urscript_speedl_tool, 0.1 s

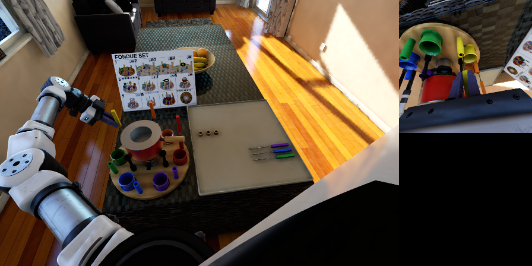R -348 542 524, 59 80 7, -14 2 99, 12. Base. Camera 1434, 0 76 65, 100 0 0

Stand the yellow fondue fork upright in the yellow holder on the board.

speedl(in_tool([0.015, 0.003, 0.023, 0.03, 0.00, -0.03]), a=5)
rq_move(255)
set_base([0.000, 0.000, 0.00])
